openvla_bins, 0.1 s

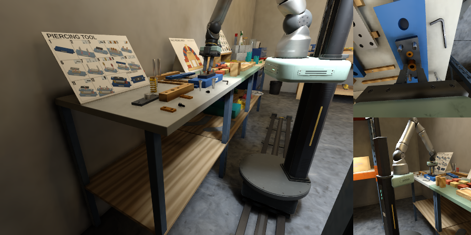R 174 -276 989, -13 98 18, 79 21 -58, 21. Base. Camera 1020, -3 -93 -38

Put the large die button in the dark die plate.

128 130 129 128 128 128 35 128 128 128
